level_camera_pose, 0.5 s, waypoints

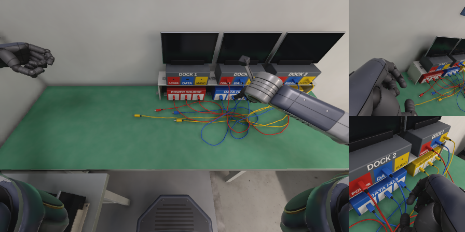R 284 444 431, -24 88 40, 89 3 45, 7, tips 18 31 106, 18 63 108, 6 43 74, -10 40 66, -21 39 59. L -384 268 373, 81 56 -16, -19 0 -98, 12, tips 18 -28 107, 17 -66 108, 6 -43 74, -10 -40 66, -21 -39 59. Base. Head 0 54. Camera 1407, 0 81 59, 100 0 0
R571611358476588540589503545007t500500500i500500500m500500500r500500500l500500500 L404567343581556484481500402012t500500500i500500500m500500500r500500500l500500500 B500500500 E500500

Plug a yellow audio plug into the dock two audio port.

R545620355458588521548502588008 Lt500500501l500500499 E499499
